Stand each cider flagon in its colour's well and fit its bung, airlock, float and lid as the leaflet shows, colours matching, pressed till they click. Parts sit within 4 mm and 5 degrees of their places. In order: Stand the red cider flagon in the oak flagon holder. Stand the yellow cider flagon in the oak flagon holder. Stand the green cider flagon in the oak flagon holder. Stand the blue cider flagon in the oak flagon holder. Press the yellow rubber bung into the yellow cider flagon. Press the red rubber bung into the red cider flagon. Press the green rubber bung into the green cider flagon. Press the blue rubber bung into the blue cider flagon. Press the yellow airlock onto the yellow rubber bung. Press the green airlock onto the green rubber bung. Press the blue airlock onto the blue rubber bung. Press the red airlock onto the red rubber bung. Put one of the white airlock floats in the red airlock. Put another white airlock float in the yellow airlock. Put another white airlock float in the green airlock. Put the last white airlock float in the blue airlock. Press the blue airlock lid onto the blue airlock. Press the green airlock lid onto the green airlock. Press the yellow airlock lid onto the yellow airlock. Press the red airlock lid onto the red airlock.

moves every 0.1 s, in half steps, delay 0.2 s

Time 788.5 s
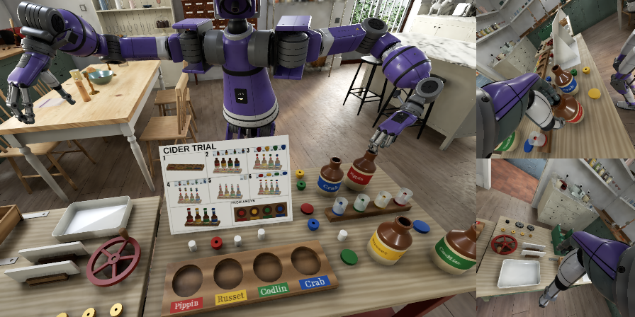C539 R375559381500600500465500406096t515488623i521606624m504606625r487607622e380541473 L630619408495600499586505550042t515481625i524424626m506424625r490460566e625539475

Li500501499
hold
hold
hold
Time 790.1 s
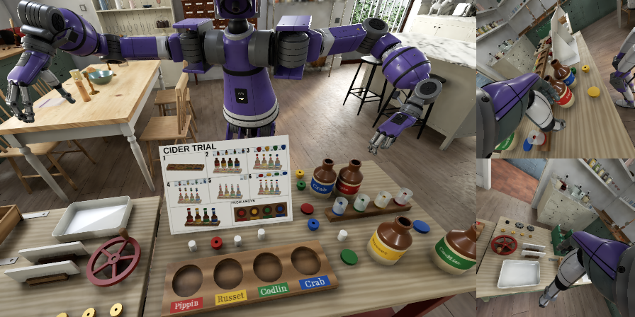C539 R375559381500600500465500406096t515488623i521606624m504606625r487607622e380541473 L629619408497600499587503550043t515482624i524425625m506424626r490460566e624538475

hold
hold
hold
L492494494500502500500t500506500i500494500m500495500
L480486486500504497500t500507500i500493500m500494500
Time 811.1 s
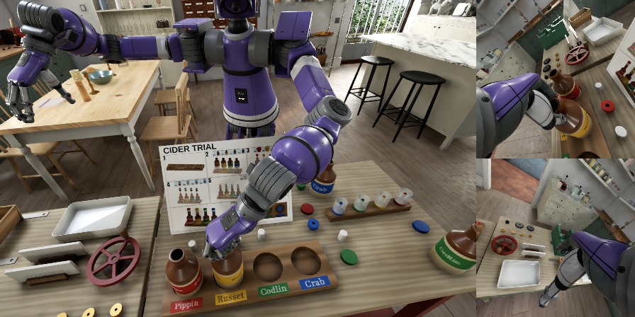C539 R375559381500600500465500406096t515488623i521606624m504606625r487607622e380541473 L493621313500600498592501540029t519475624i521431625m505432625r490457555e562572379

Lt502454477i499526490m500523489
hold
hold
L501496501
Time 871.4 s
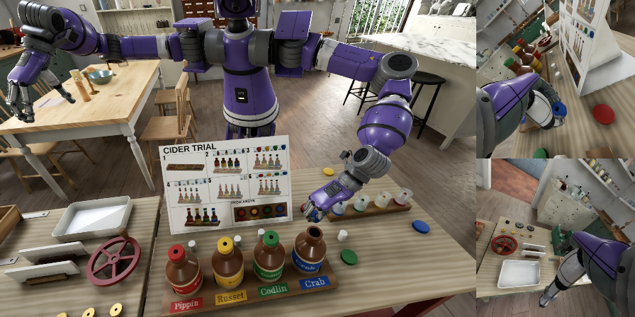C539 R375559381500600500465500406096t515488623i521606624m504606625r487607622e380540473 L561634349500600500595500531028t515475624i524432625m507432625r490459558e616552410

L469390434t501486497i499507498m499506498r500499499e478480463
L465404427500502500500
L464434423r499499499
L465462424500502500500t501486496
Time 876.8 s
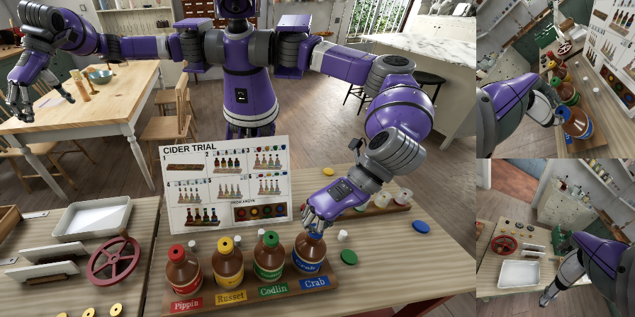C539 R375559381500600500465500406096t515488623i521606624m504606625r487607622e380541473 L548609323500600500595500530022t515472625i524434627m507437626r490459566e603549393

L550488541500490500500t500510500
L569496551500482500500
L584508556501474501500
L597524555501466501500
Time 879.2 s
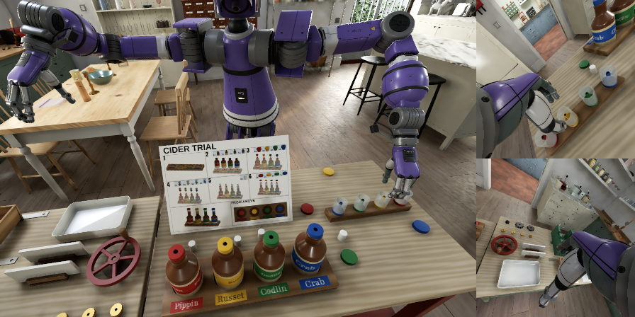C539 R375559381500600500465500406096t515488623i521606624m504606625r487607622e380541473 L625632371500600500509500600050t515485624i524420625m507420625r490459566e628533448

L500512500
L500524500
L500538500
L500546500
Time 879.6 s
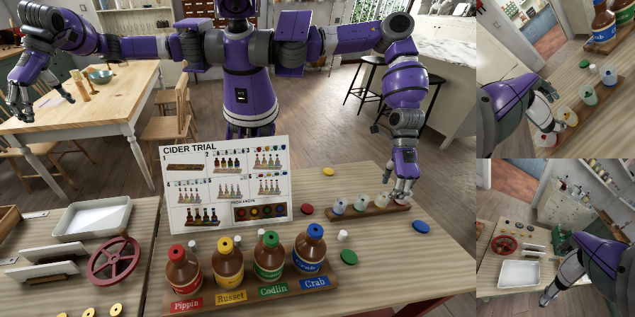C539 R375559381500600500465500406096t515488623i521606624m504606625r487607622e380541473 L624633371500600500509500600050t515485624i524420625m507420625r490459566e628534447

L500542500
L500532500t500497500i500503500m500503500
L501520499t500494500i499502500m500502500e502514493
L500512500t501487499i499505500m499506499r500500498e503510500
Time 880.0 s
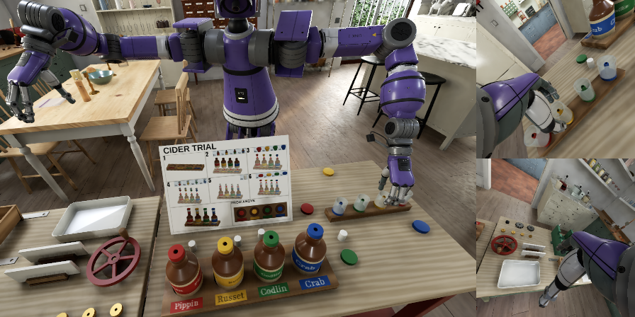C539 R375559381500600500465500406096t515488623i521606624m504606625r487607622e380541473 L624642371500600500509500600050t515485624i524421625m507420625r490459566e628538442

Lt500496500i500504500m500504500r499500500e501506501
Lt500497500i500504500m500505500
Lt499503500i500504500m500504500r500500501
Li500504500m500505500
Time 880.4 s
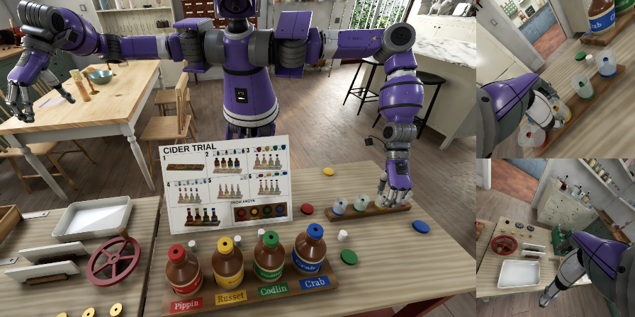C539 R375559381500600500465500406096t515488623i521606624m504606625r487607622e380541473 L624644371499600500509500600036t515477624i524426625m506426625r490459565e628539442

Li500504500m500505500
Li500504500m500505500
Li500504500m500499500
Li500504500
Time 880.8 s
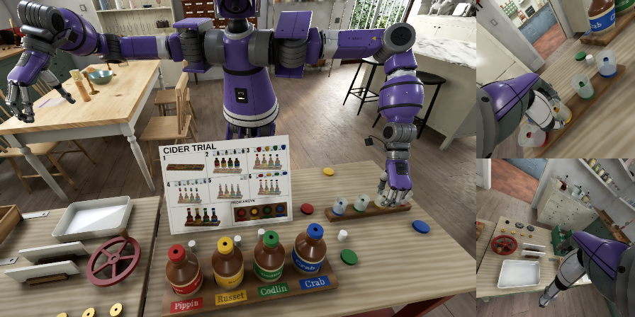C539 R375559381500600500465500406096t515488623i521606624m504606625r487607622e380541473 L624644371500600500509500600034t515480624i524430625m506431625r490459566e628539442

Lt501489498i500504499m500506498r500500499
Lt502476494i499510497m499513496r500500497
Lt502480495i499509497m499511496
L500498500t502478494i498511497m500511496r500500497
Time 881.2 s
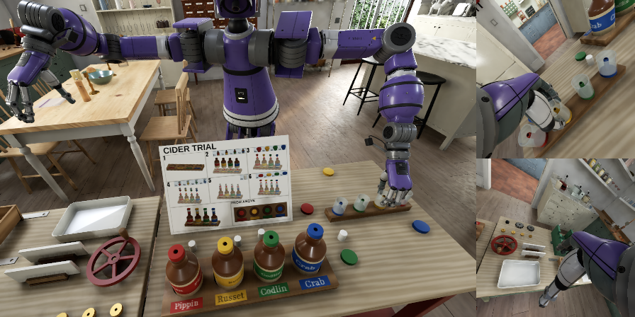C539 R375559381500600500465500406096t515488623i521606624m504606625r487607622e380541473 L624644371500600500509500600031t515478624i524432625m506432625r490459565e628539442

L500488500t502474492i498512496m500513495r500500497
L500476500t502472492i498513496m500514495e498480504
L500468500r500500497e496464496
Re497502500 L500464500e488450481
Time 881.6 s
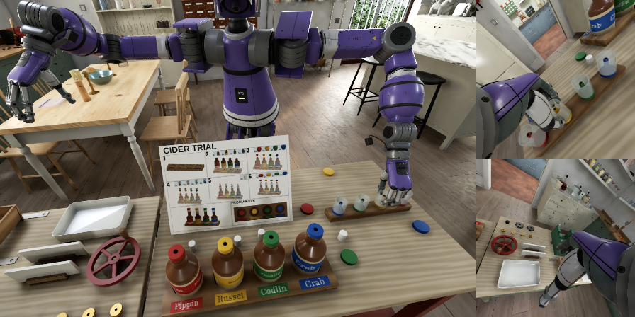C539 R375559381500600500465500406096t515488623i521606624m504606625r487607622e380540473 L624643371500600500509500600030t515477624i524433625m506433625r490459561e628537442

L499466499t503472491r500499497
L489456494500502500500e483444478
L478428482499504501500e476420470
L446422473501508501500t503470490i498514495m499515494r500499498
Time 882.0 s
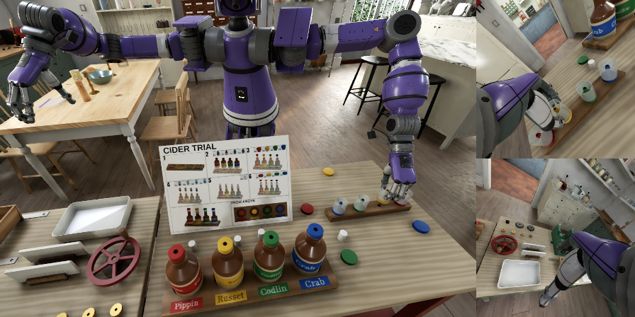C539 R375560381500600501465501406096t515488623i521606624m504606625r487607622e380541473 L624635370500600500509500600029t515477624i524433625m506433625r490459558e627528441

L419414457500508503500t503469489i498515495m499516494e491460511
L406428455501508501500t503467488i498517495m500517493r500499499
L398438457501508501500t504463486i497518494m500518492
L396450458500506500500t504462484i497519493m500519491
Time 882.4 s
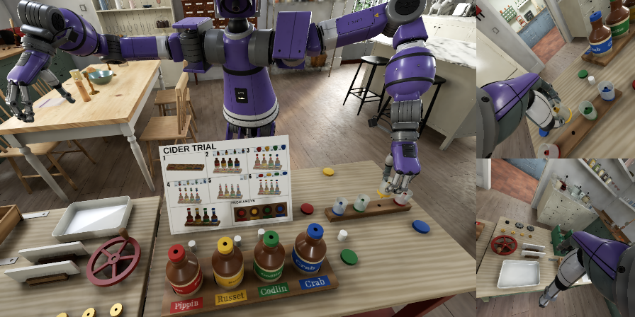C539 R375559381500600500465500406096t515488623i521606624m504606625r487607622e380541472 L613619364500600500513500599029t515477624i524433625m505433625r490458556e624519440

L386454456
L388460458500502500500
L388462461
L383464459499502501500
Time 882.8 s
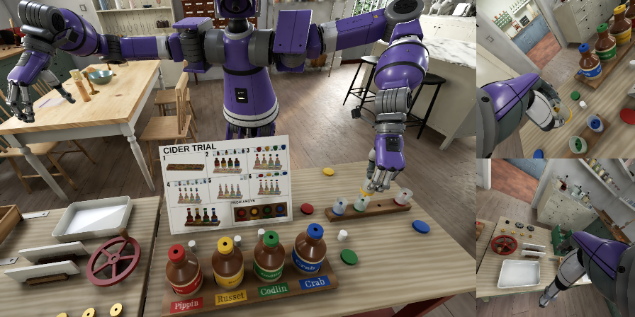C539 R375559381500600500465500406096t515488623i521606624m504606625r487607622e380541472 L590609355500600500517500599029t515476624i525433625m507432625r490457556e625527436

L383468459
L382472458
L383474459
L382476458e435594397
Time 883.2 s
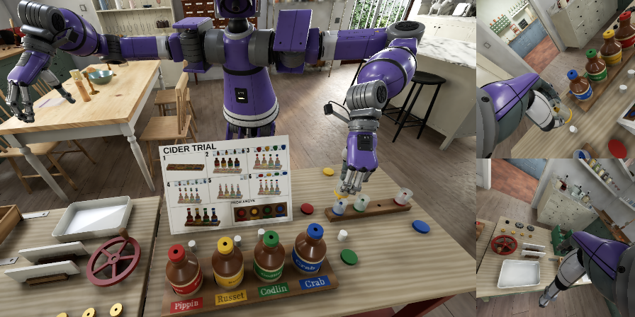C539 R375559381500600500465500406096t515488623i521606624m504606625r487607622e380541472 L566601346500600500518500598029t515476624i525433625m507432625r490457556e623543421

L381478456e420576395
Re500494503 L382480455500498500500e407560398
L382484455e396548407
L382486452e390534415
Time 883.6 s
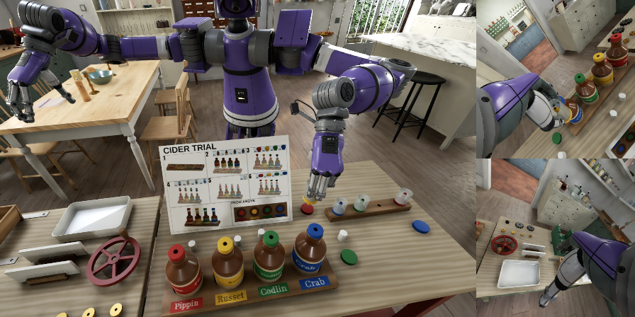C539 R375559381500600500465500406096t515488623i521606624m504606625r487607622e380541472 L542596337500600500518500598029t515476624i525433625m507432625r490457556e607560400

L383490449
L387494448
L391494447
L402498450
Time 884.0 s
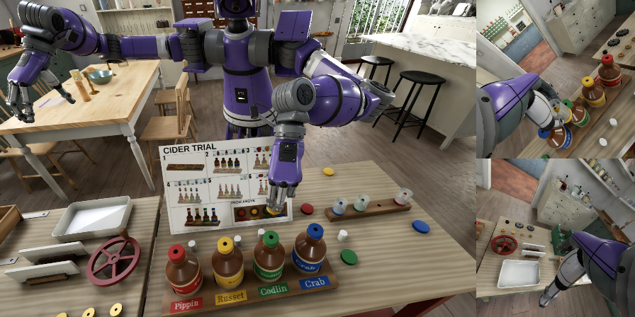C539 R375559381500600500465500406096t515488623i521606624m504606625r487607622e380541473 L517594327500600501517499599029t515476624i525433625m507432625r490457556e583565384

L418502455497502500500
L437504462t505462484
L459504472
L478508482
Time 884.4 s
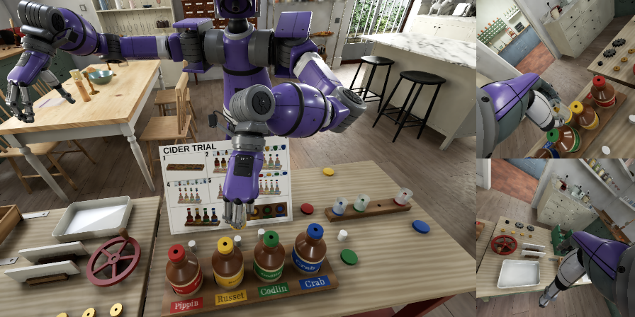C539 R375559381500600500465500406096t515488623i521606624m504606625r487607622e380540473 L497593317500600501518499598029t515476624i525433625m507432625r490457556e564565377

L493514493
L500514497
L503508500
hold
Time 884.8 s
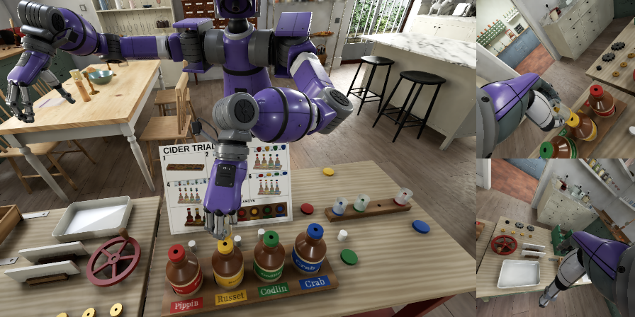C539 R375559381500600500465500406096t515488623i521606624m504606625r487607622e380541473 L493595314500600500518500598029t515476624i525433625m507432625r490457556e561565377

hold
hold
L499506499501500499500
L499512499
L497514497503500497500
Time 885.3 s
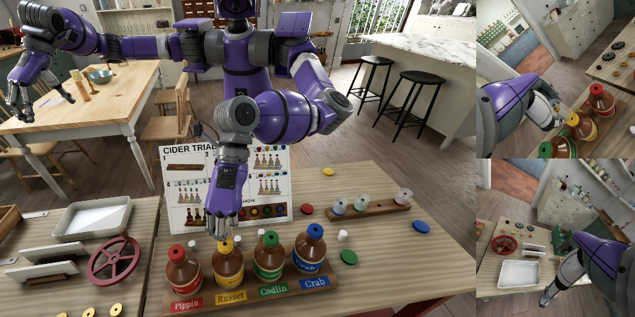C539 R375559381500600500465500406096t515488623i521606624m504606625r487607622e380540473 L494596314500600500518500598029t515476624i525433625m507432625r490457556e561566377

L500514497
L499514499
L500518500t506462484i496519493m498520491
L500520500
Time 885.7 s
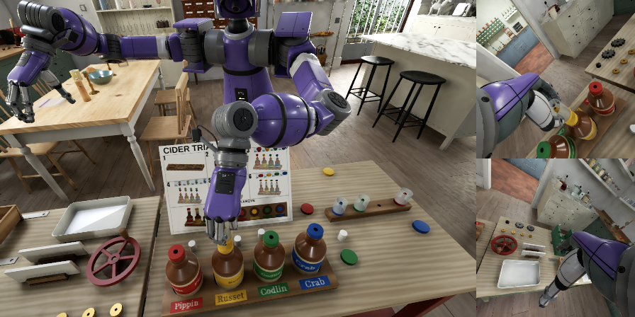C539 R375559381500600500465500406096t515488623i521606624m504606625r487607622e380540473 L493599313501600501518498598029t515476624i525433625m507432625r490457556e560566377

L500520500
L500520500e501502501
L500520500t502468489i498517495m500516494r500499499
L501518499t501473491i499514496m500513495
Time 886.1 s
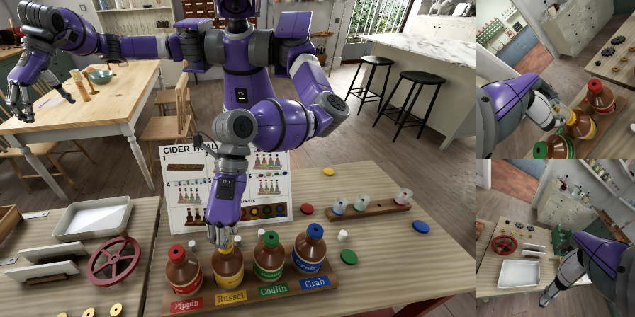C539 R375559381500600500465500406096t515488623i521606624m504606625r487607622e380540473 L493603313501600501518498598029t518476624i523432625m506433625r490457556e560568377

L500520500t500473491
L500522500t500471490i498515495m500514494
L500526500501500499500t501467488i497517494m500516493
L501526501t501463486i497519494m500517493
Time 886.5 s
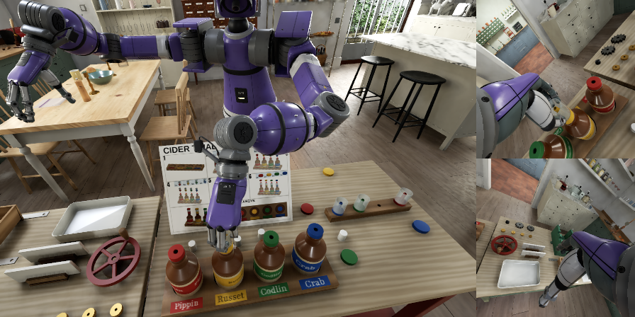C539 R375559382500600500465500406096t515488623i521606624m504606625r487607622e380540473 L493605313501600501518499598029t517477624i524433625m506433625r490456555e560568378

L501522501t503461484m500518492
L501514501r500501501
L500506500
L500500500
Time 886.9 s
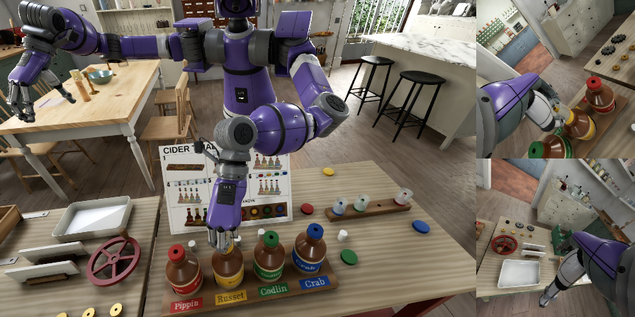C539 R375559382500600500465500406096t515488623i521606624m504606625r487607622e380540473 L493605313501600501518499598029t517477624i523433625m506433624r490456555e560569378

L500496500
L500494500
hold
hold
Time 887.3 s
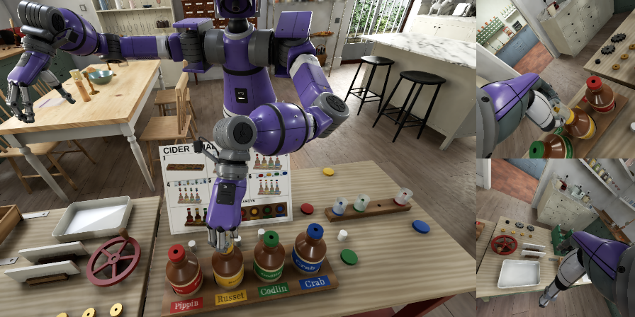C539 R375559381500600500465500406096t515488623i521606624m504606625r487607622e380540473 L493605313502600502518498598029t517477624i523433625m506433625r490457556e560568378

L500500500t501479494i499510497m499510496
L500502500t500499500i500501500m500501500
Lt500501500i500499500m500499500
Lt500501500i500498500m501498500
Lt500501500i500498500m500498500
L500500500t500502500i500497500m500497500
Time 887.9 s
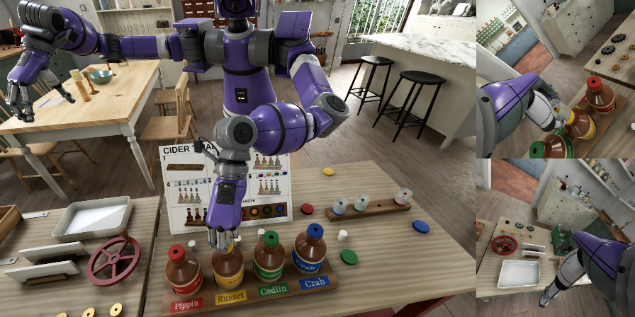C539 R375559381500600500465500406096t515488623i521606624m504606625r487607622e380540473 L493605313501600501518498598034t517480624i523430625m506431625r490457556e560568378

L499490501t499507500i500492500m500491500r500501504
L500476500t498507500i500492500m500491500r500502506
L500462500t498504500r500502507
L501456501r500501505
L504466502r500500504
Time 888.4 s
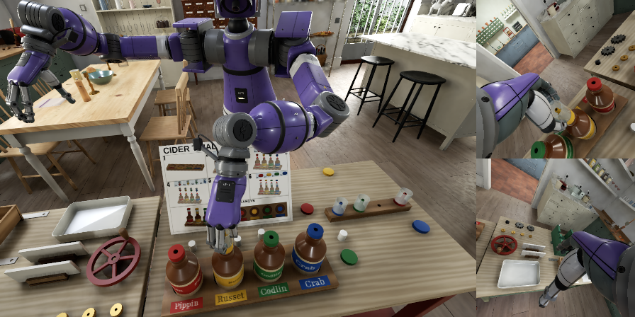C539 R375559381500600500465500406096t515488623i521606624m504606625r487607622e380540473 L493602313501600501518498598049t516486624i523422625m506422625r490459561e560567377

L511478504500502500500r500500502
L531486510500504500500
L553486517500506500500r500500501e559496509
L580486530500506500500e588496521
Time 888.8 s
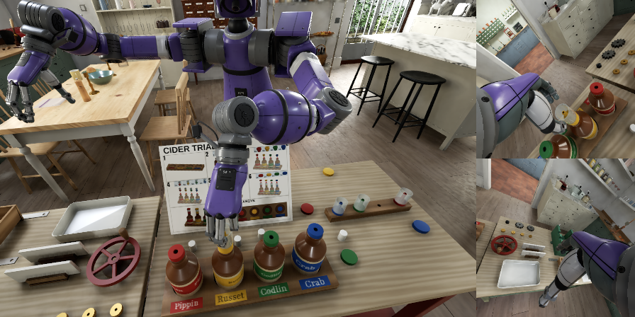C539 R375559381500600500465500406096t515488623i521606624m504606625r487607622e380540473 L495595314501600501519499598050t515486624i523421625m506421625r490459565e563565377

L600484540500508500500e606496532
L611484546501508501500e615492545
L616488549501508501500
L615488551501506501500
